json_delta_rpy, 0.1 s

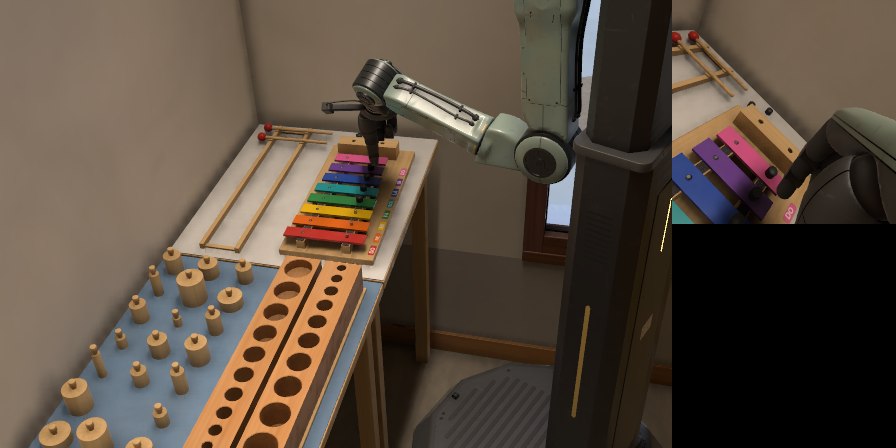R 457 -45 855, 1 -1 -100, 57 -82 1, 16, tips 20 32 148, 20 80 150, 8 53 90, -13 48 80. Base. Camera -510 1148 1814, 54 -59 -60, -77 -63 -8

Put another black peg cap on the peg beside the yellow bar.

{"arm": {"position": {"x": 1.8, "y": -5.9, "z": 0.0}}}
